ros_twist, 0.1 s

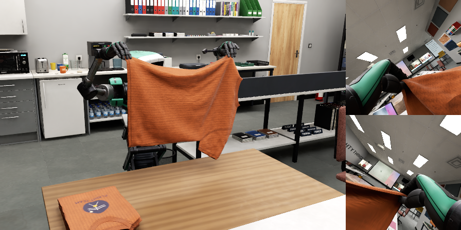R 707 -212 668, 79 36 -49, 44 21 87, 0, tips 15 38 125, 22 51 126, 3 51 126, -12 46 122, -27 49 109. L 625 354 660, 85 -7 -52, -51 7 -86, 0, tips 16 -39 125, 22 -50 126, 5 -47 126, -12 -47 122, -28 -88 110. Base. Camera 2288 -462 819, -92 28 -26, 28 96 1

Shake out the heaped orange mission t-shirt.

right_twist: {linear: {x: 0.000, y: 0.000, z: 0.000}, angular: {x: 0.00, y: 0.00, z: 0.00}}
right_gripper: {position: 0.000}
right_thumb: {thumb_x: 0.000, thumb_y: 0.000, thumb_z: 0.000}
right_index: {index_x: 0.000, index_y: 0.000, index_z: 0.000}
right_middle: {middle_x: 0.000, middle_y: 0.000, middle_z: 0.000}
right_ring: {ring_x: 0.000, ring_y: 0.000, ring_z: 0.000}
right_little: {little_x: 0.000, little_y: 0.000, little_z: 0.000}
left_twist: {linear: {x: 0.000, y: 0.000, z: 0.000}, angular: {x: 0.00, y: 0.00, z: 0.00}}
left_gripper: {position: 0.000}
left_thumb: {thumb_x: 0.000, thumb_y: 0.000, thumb_z: 0.000}
left_index: {index_x: 0.000, index_y: 0.000, index_z: 0.000}
left_middle: {middle_x: 0.000, middle_y: 0.000, middle_z: 0.000}
left_ring: {ring_x: 0.000, ring_y: 0.000, ring_z: 0.000}
left_little: {little_x: 0.000, little_y: 0.000, little_z: 0.000}
cmd_vel: {linear: {x: 0.047, y: -0.004}, angular: {z: 0.04}}
